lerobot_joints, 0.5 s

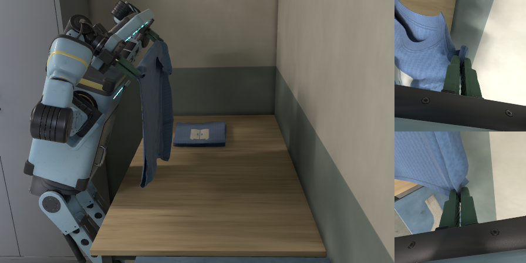R joints 158 78 -61 131 108 -110 -32, 287 -349 552, 76 0 -65, 65 -2 76, 4. L joints 161 60 -64 133 109 -108 -15, 294 251 562, 77 -2 -64, 64 -2 77, 5. Torso joints 457. Base. Camera 529 -1630 831, -4 94 -34, 100 3 -3
{"right_j1.pos": 157.6, "right_j2.pos": 78.1, "right_j3.pos": -60.8, "right_j4.pos": 131.4, "right_j5.pos": 108.4, "right_j6.pos": -110.0, "right_j7.pos": -32.3, "right_grip.pos": 4, "left_j1.pos": 161.1, "left_j2.pos": 60.0, "left_j3.pos": -64.0, "left_j4.pos": 132.7, "left_j5.pos": 109.1, "left_j6.pos": -108.0, "left_j7.pos": -15.1, "left_grip.pos": 4, "t1.pos": 457.2, "forward.pos": 0.0, "left.pos": 0.0, "turn_left.pos": 0.0}

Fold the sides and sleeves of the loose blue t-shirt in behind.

{"right_j1.pos": 157.1, "right_j2.pos": 78.6, "right_j3.pos": -60.8, "right_j4.pos": 132.3, "right_j5.pos": 108.3, "right_j6.pos": -109.6, "right_j7.pos": -32.1, "right_grip.pos": 0, "left_j1.pos": 160.7, "left_j2.pos": 60.5, "left_j3.pos": -64.0, "left_j4.pos": 133.6, "left_j5.pos": 109.0, "left_j6.pos": -107.4, "left_j7.pos": -14.6, "left_grip.pos": 0, "t1.pos": 457.3, "forward.pos": -0.2, "left.pos": 0.1, "turn_left.pos": 0.0}
